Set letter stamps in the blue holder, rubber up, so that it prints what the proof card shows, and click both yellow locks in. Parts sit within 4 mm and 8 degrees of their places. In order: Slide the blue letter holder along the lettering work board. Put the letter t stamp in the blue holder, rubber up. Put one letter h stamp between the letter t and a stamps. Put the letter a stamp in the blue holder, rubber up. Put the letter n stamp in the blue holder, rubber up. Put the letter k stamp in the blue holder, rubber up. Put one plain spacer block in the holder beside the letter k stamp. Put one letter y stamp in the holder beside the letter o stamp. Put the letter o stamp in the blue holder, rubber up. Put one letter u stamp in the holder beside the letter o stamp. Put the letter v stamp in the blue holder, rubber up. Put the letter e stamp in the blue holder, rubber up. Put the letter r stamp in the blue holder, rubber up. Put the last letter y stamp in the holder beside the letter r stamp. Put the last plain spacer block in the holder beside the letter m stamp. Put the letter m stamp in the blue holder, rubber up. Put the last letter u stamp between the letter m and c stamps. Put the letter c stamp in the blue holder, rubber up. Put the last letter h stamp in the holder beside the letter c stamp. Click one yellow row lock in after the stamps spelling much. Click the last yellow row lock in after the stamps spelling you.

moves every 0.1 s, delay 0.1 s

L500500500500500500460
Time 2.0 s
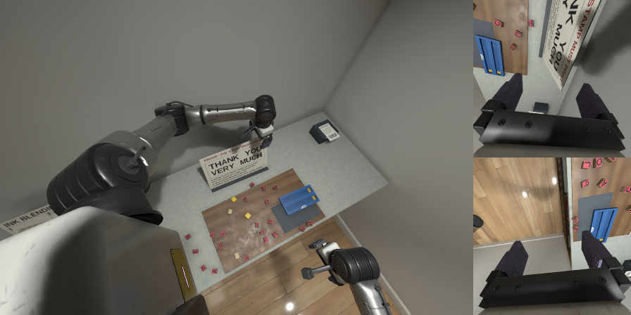C563 R573674240500600500456500590094e577619159 L525666359500600500456500590094e444622350 E563563

L501501490500500500460
L503503476500500500460
L506506458500500500460
L507507444500500500460
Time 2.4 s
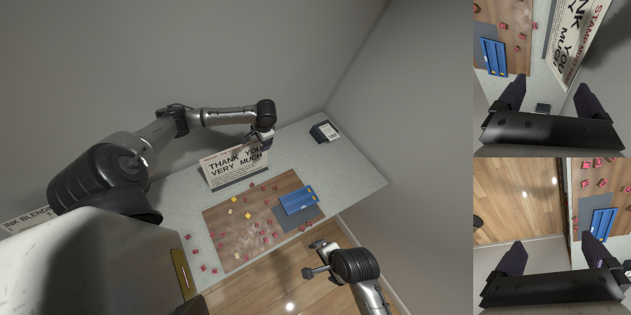C563 R573674240500600500456500590094e577619159 L526667350500600500456500590074e445625347 E563563

L508507437500500500466
L508507435
L509507435
L509507435
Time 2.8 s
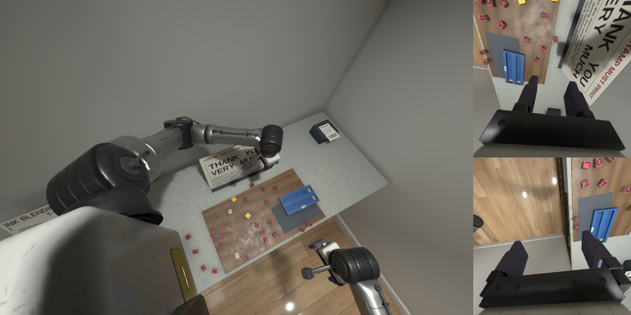C563 R573674240500600500456500590094e577619159 L529670323500600500456500590040e450635339 E563563

L508506443
L506505455e516513482
L503503473e511505492
L501501489e505501499
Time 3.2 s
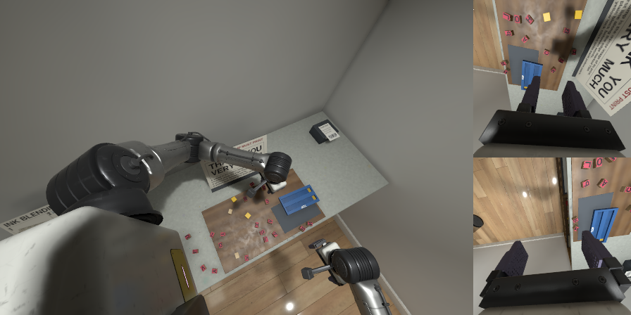C563 R573674240500600500456500590094e577619159 L532672303500600500456500590040e457641332 E563563

L500500498
L500500500
hold
B500500503
B499500509
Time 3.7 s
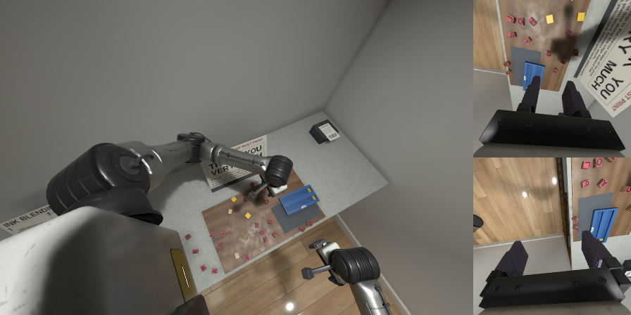C563 R573674241500600500455500589094e577619159 L532672303500600500455500589040e457641332 E563563

B499500519
B498500529
B498500538
B497500546
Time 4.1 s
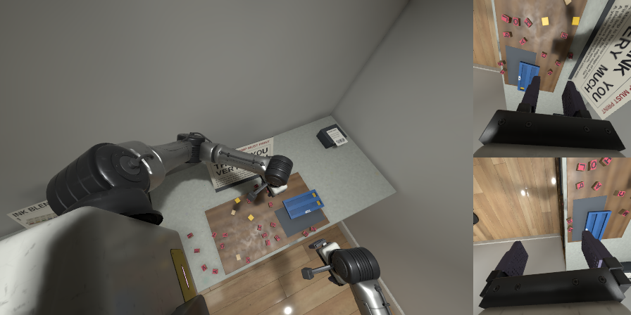C562 R574674249500600500451500587094e581618166 L530672310500600500451500587040e456641335 E563563

B497500555
B496501562
B495501568
B495501573
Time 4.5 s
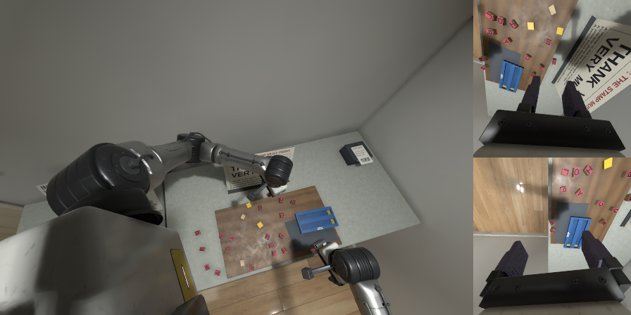C564 R567671243500600500451500587094e574615161 L523668303500600500451500587040e446637328 E563563

B495501577
B495502581
B495502583
B494502583
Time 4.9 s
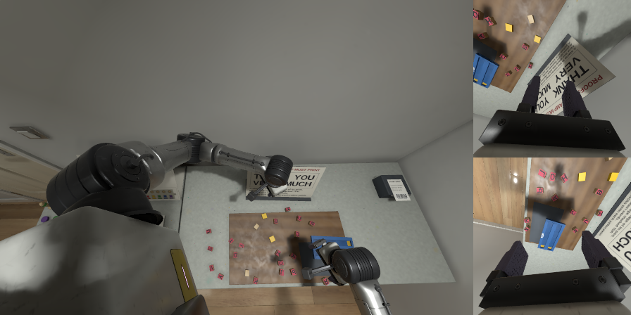C563 R573673246500600500449500586094e583618165 L528671305500600500449500586040e451640328 E563563

B495503583
B495504582
B496503580
B496503576
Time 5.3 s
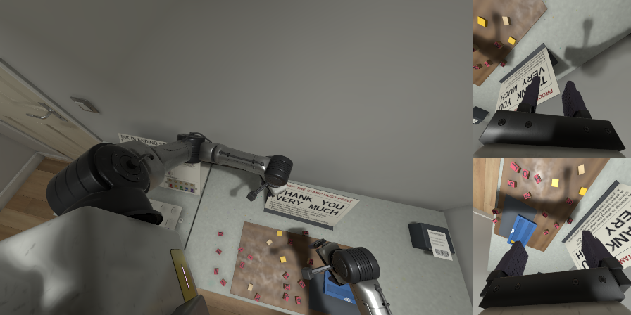C563 R573674249500600500450500586094e583619168 L528672308500600500450500586040e451641332 E563563

B496503571
B497503565
B498503559
B498503551
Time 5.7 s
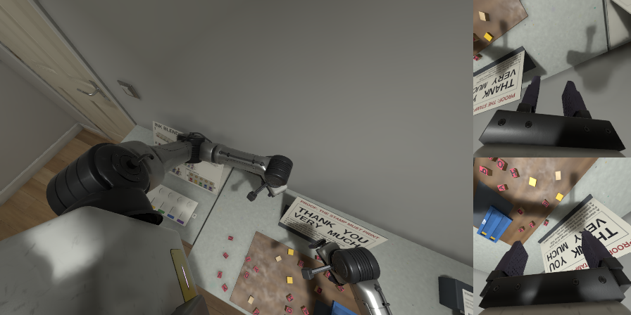C563 R573676247500600500451500587094e581621166 L529674308500600500451500587040e452643333 E563563

B498502543
B499502534
B500501525
B499501515
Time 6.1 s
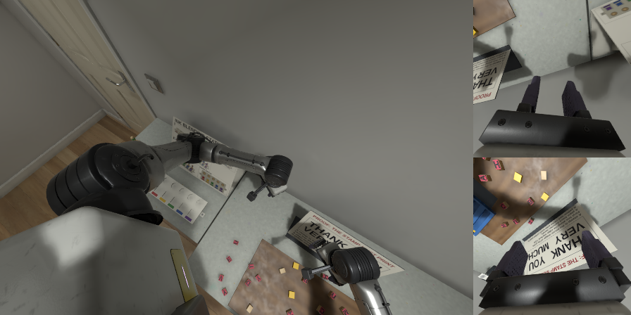C563 R572673244500600500453500588094e578618162 L530671305500600500453500588040e454640332 E563563

hold
hold
hold
hold
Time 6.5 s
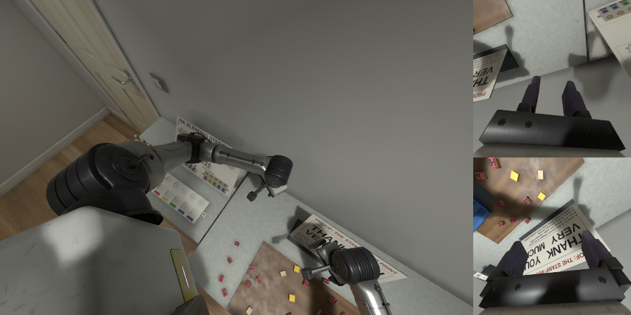C564 R574674238500600500455500589094e578619157 L533672300500600500455500589040e457641329 E563563

hold
hold
E493500
E475501
E449503
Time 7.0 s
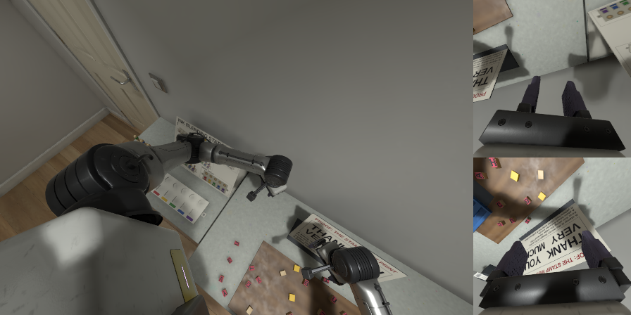C564 R574674238500600500455500589094e578619157 L532672301500600500455500589040e457641329 E560563

E419505
E390507
E365508
E346509
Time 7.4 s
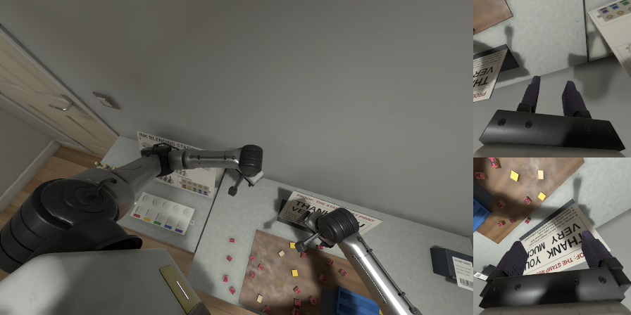C563 R566670262500600500433500575094e591614185 L510667312500600500433500575040e430636320 E534564

E334510
E329510
E332510
E341509
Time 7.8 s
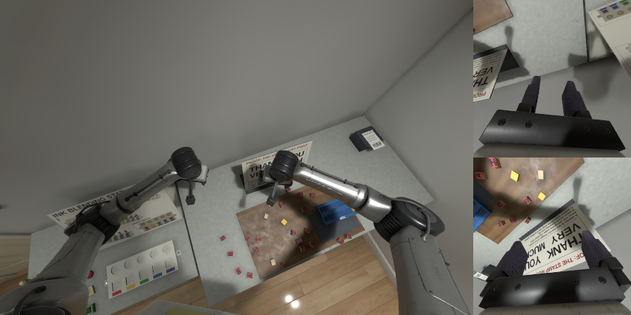C566 R536673300500600500401500514094e606618257 L461671301500600500401500514040e395640255 E498567

E358508
E381507
E410505
E442503
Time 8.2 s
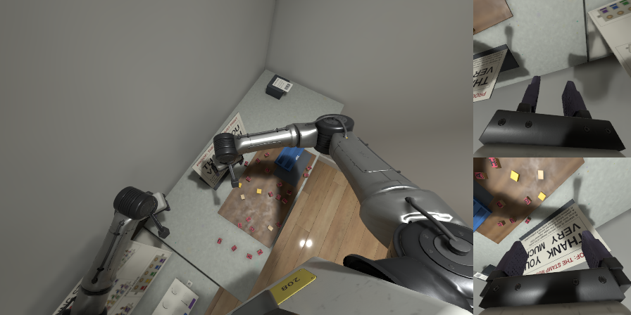C568 R491672305500600500412500453094e572616311 L430670262500600500412500453040e404639186 E464569

hold
hold
hold
hold
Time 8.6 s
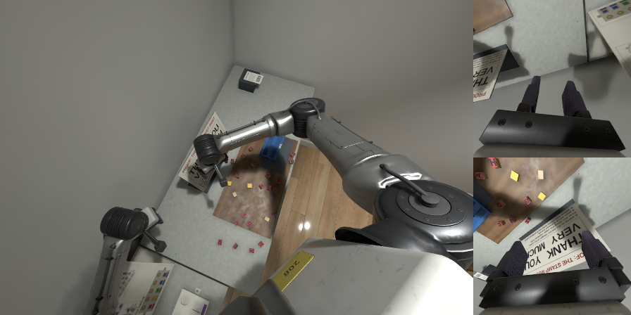C569 R479674306500600500423500436094e557618328 L427672251500600500423500436040e417640171 E460569

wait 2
R502501501500499500460
R511507508500492500460
R522514517500483500460
R535521526500475500460
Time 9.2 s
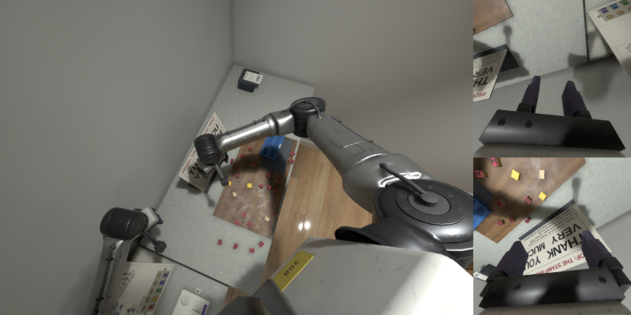C569 R481676308500600500429500430088e561617330 L427672251500600500423500436040e417640171 E460569

R542525532500469500460
R546528535500466500460
R546528535500465500500
R547529535500465500500e532486503
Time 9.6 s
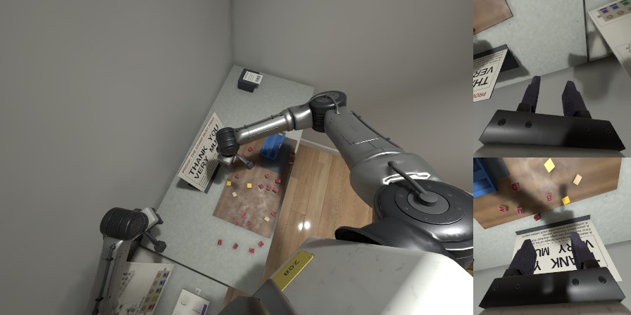C569 R501688323499600500473500404047e577613332 L427672251500600500423500436040e417640171 E460569

R547529535500465500500e528486502
R546528535500465500500
R546528534500465500500
R546528534500465500500
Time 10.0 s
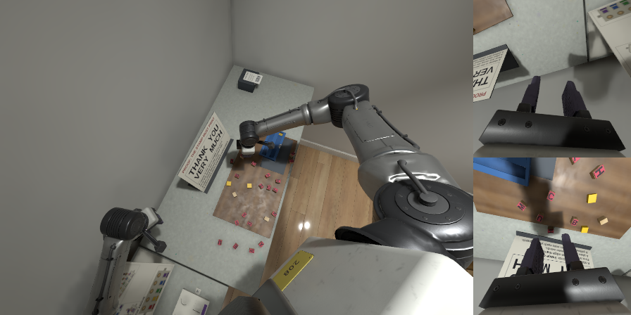C569 R521701338500600500523500403034e588608332 L427672251500600500423500436040e417641171 E460569

R546528535500464500500
R546528535500464500500
R546528534500465500500
R545528534501466500500
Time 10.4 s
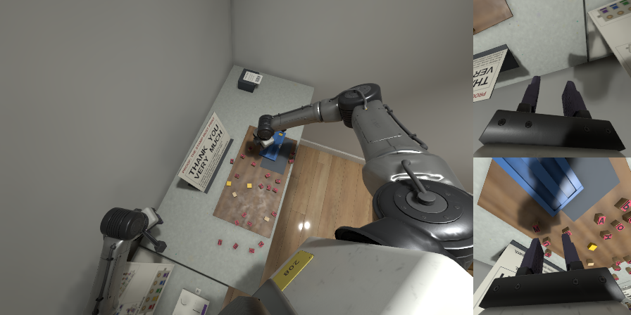C569 R538711351500600499563500423034e593608330 L427672251500600500423500436040e417641171 E460569

R542529531501468500500
R532527524500475500500e492512496
R521523516500482500500
R509513509
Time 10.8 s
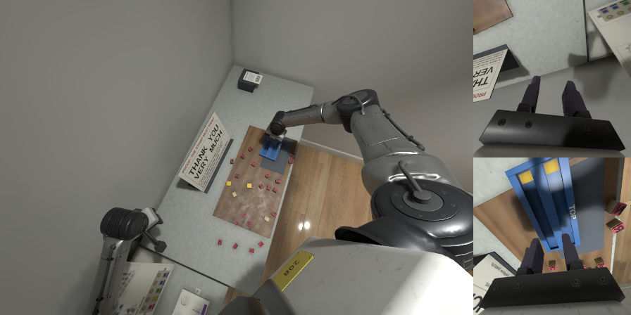C569 R554724363500600500590500456034e591613328 L427672251500600500423500436040e417641171 E460569

hold
hold
R500500500500499500500
hold
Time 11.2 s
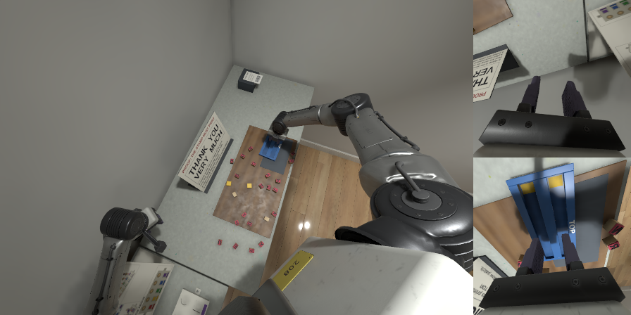C569 R555725364500600500591500458034e590614328 L427672251500600500423500436040e417640171 E460569

hold
R499513500
R498526500
R498532498
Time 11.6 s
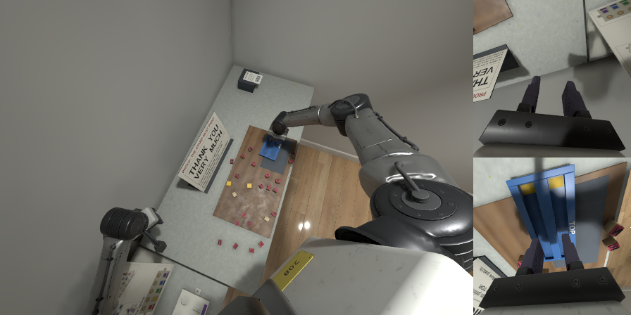C569 R555729364500600500591500459034e587619326 L427672251500600500423500436040e417641171 E460569

R499529499
R500517501
R500506501
hold
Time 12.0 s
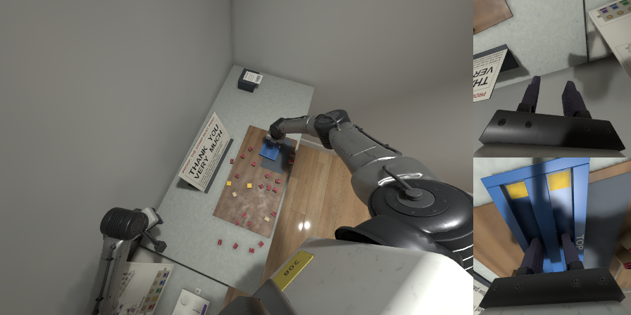C569 R555738364500600499591500459034e580627322 L427672251500600500423500436040e417640171 E460569

hold
R499500499500500500466
hold
hold
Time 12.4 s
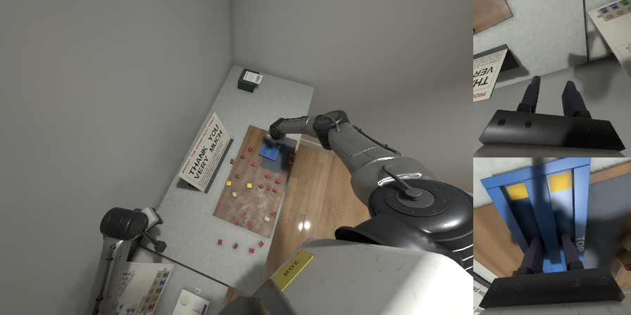C569 R555738364500600500591500459034e580627322 L427672251500600500423500436040e417640171 E460569

hold
hold
hold
hold
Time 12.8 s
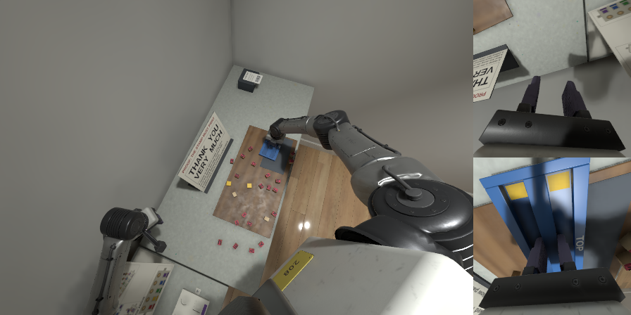C569 R555738364500600500591500459021e580627322 L427672251500600500423500436040e417640171 E460569

hold
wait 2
R502498495
R503496489
R505496485
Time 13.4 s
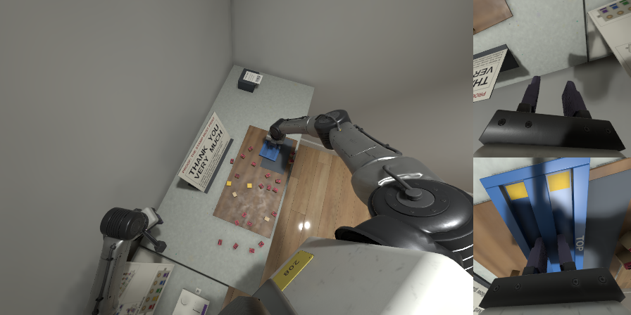C569 R556738361500600500591500459021e583625323 L427672251500600500423500436040e417640171 E460569

R505497485
R504500486
R503500489
R502499494
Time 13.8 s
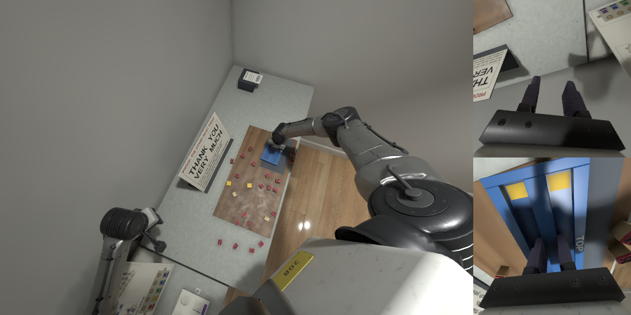C569 R557738355500600500591500459021e587623323 L427672251500600500423500436040e417640171 E460569

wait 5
R500499501
hold
hold
R500500501500500500519
hold
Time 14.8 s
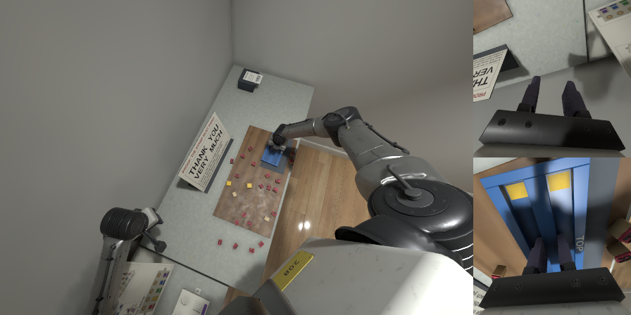C569 R558738355500600500591500459021e588623323 L427672251500600500423500436040e417640171 E460569

hold
hold
hold
hold
hold
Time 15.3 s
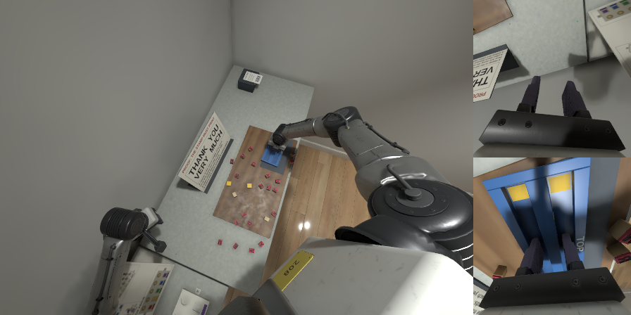C569 R558738355500600500591500459040e587623323 L427672251500600500423500436040e417641171 E460569

hold
R500493500e503492505
R500480500e512480511
R498467497500501500500
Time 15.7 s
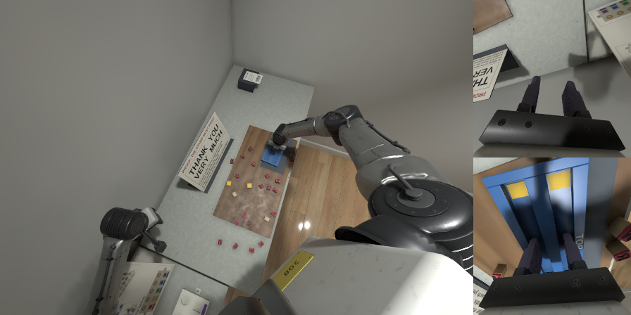C569 R557735355500600500591500459040e589620325 L427672251500600500423500436040e417641171 E460569

R494461487500503500500
R485468472500506500500
R477483457500509500500
R471496447500512500500
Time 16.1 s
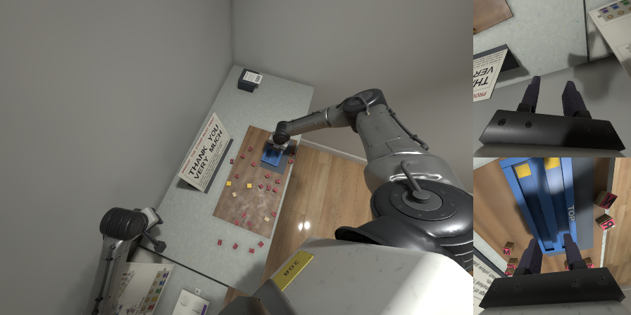C569 R551721348500600500587500451040e597609331 L426671254500600500423500436040e416640175 E460569

R470501443500513500500
R470500445500513500500
R470500444499513500500
R470500445499513500500
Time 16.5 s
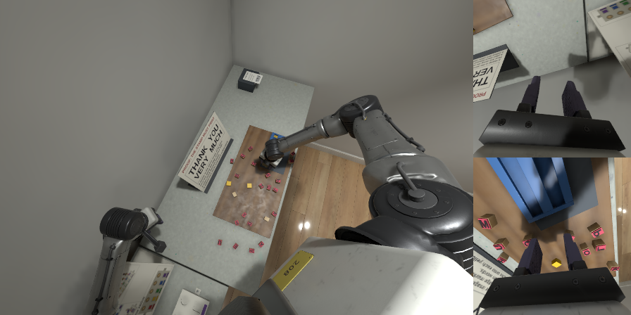C569 R539721324500600500577500436040e595616328 L426671254500600500423500436040e416640175 E460569

R470501444500512500500
R470500445500512500500e481524488
R470500445500513500500e479525486
R470500445500513500500e478528483
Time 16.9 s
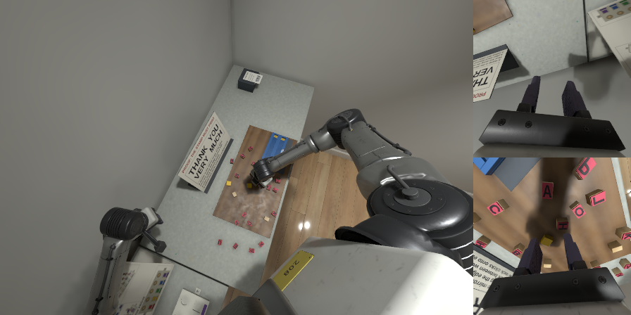C569 R526721301500600500564500423040e588626323 L426671254500600500423500436040e416640175 E460569

R470501444500513500500e478530479
R471500445500512500500e476530476
R470500445500512500500e474529473
R471501446500512500500e473528471
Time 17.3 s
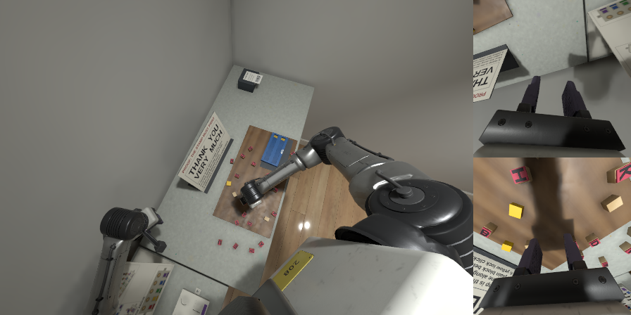C569 R514722274500600500549500413040e578639310 L427672251500600500423500436040e417640171 E460569

R472503447500512500500e473527468
R476508455500511500500e476523469
R482513467500508501500
R490513482500504501500
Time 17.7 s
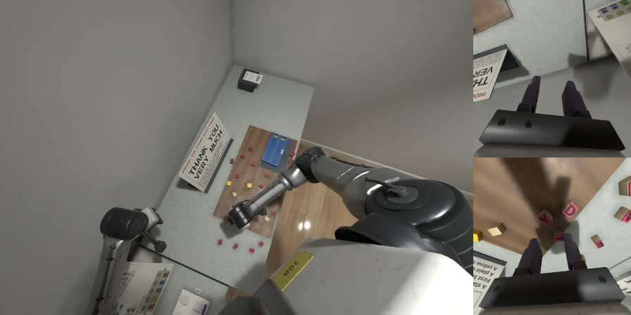C569 R504725255500600500535500406040e568649297 L427672251500600500423500436040e417640171 E460569

R497507493
hold
hold
hold
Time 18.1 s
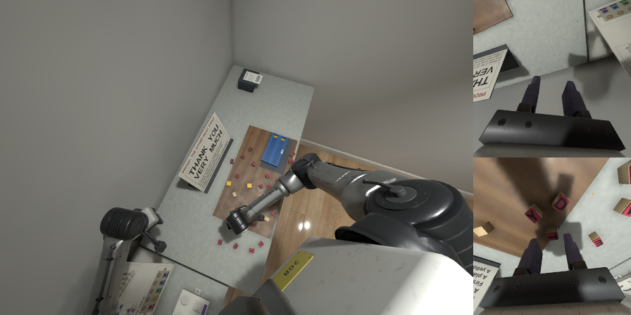C569 R503727253500600500534500406040e567650295 L427672251500600500423500436040e417641171 E460569

R498511500
R497521500
R498526499
R500523500
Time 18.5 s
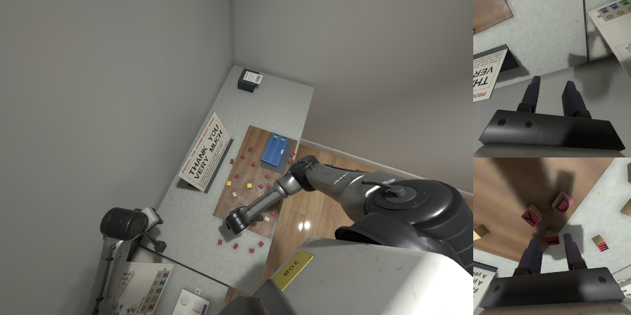C569 R502734253500600500534500406040e565652292 L427672251500600500423500436040e417640171 E460569

R500514500
R500505500
R500500500500501500500
hold
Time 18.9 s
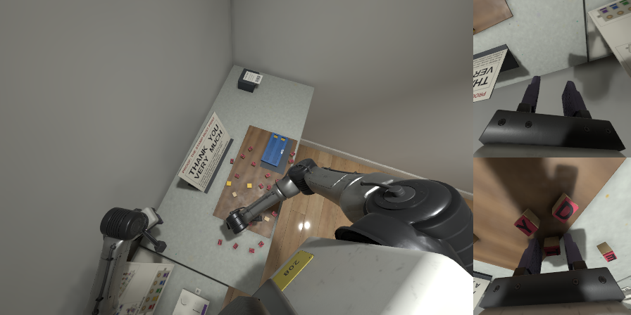C569 R503738253500600500534500406040e564653290 L427672251500600500423500436040e417640171 E460569

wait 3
R499500500
hold
R499500499
hold
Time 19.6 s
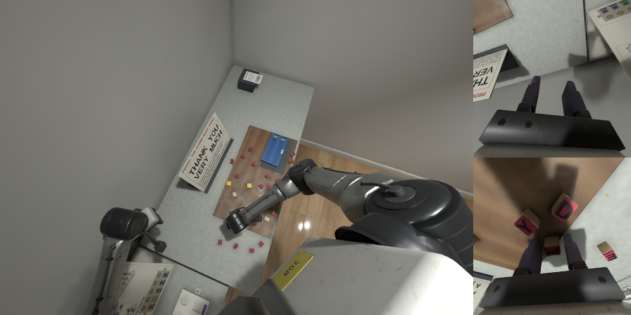C569 R502738253500600500533500406040e564653290 L427672251500600500423500436040e417640171 E460569

hold
hold
R500500500500500500460
hold
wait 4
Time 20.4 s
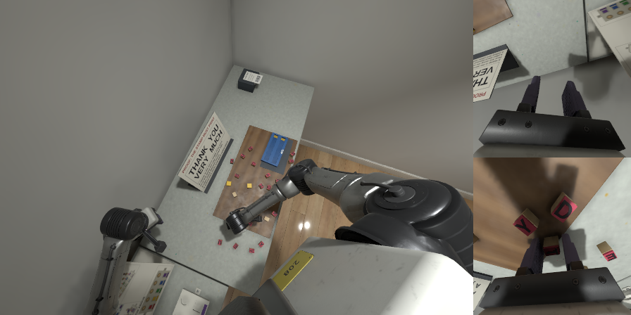C569 R502738253500600500533500406026e564653290 L427672251500600500423500436040e417640171 E460569

hold
hold
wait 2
R500484500
R502469502500499500500
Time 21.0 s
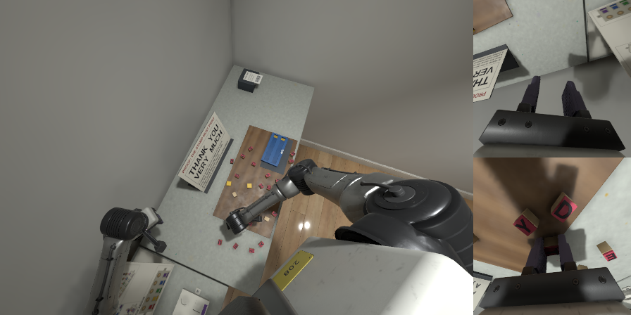C569 R502736253500600500533500406023e565652291 L427672251500600500423500436040e417640171 E460569

R509463514500496500500
R517466527501492501500
R527478543501489502500e528474539
R534492552501486502500e532469539
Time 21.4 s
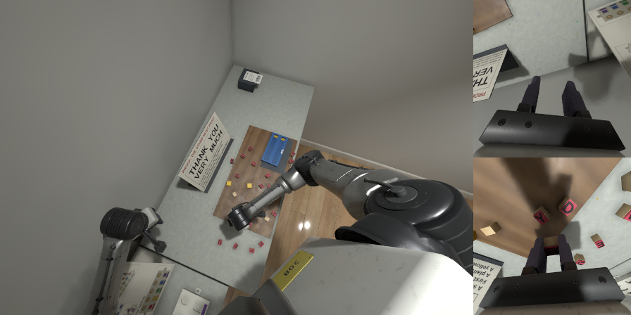C569 R507723260498600501541502409023e574645303 L427672251500600500423500436040e417641171 E460569

R538500558502484502500e535467535
R538501557502484502500e535466530
R537500557502484502500e533465526
R536500557502484503500e531465522
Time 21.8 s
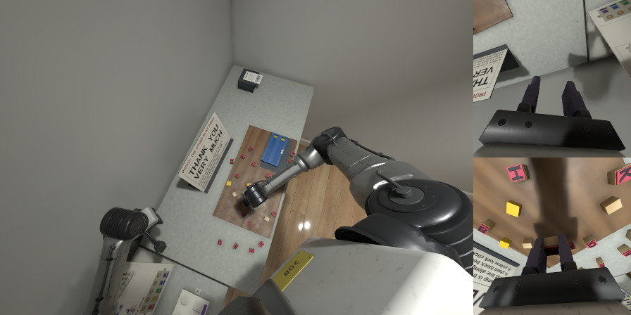C569 R523721290494600503562506422023e587630320 L426671254500600500423500436040e416640175 E460569

R537500557503484502500e528466518
R537500557503485502500e525467515
R536500557503485502500e522469513
R536500557503484502500e518472511
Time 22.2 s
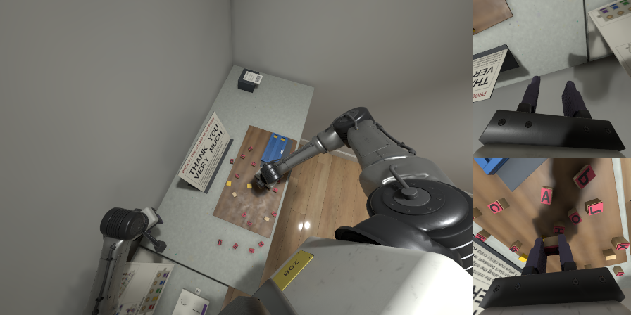C569 R540722312490599505578511438023e599617323 L427672251500600500423500436040e417640171 E460569

R536502555503484502500e514475509
R533505552503486502500e507480508
R525511540503489501500
R517515527502492501500
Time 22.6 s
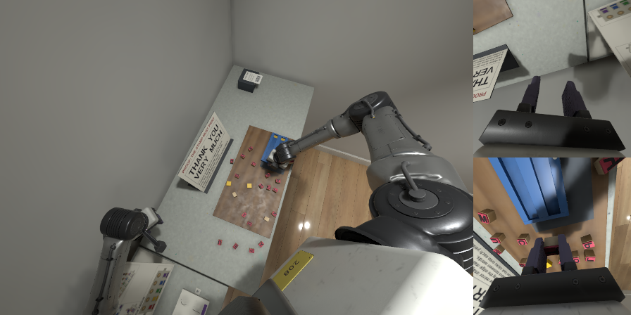C569 R553724333486599507588515456023e602609327 L427672251500600500423500436040e417641171 E460569

R508512513
hold
hold
hold
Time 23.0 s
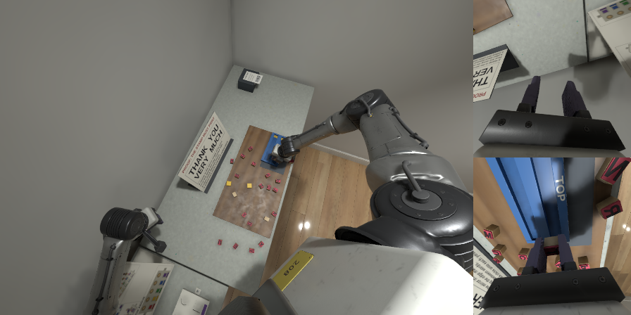C569 R555727336485599507590516459023e600610327 L427672251500600500423500436040e417640171 E460569

hold
hold
R500506498
R500511497
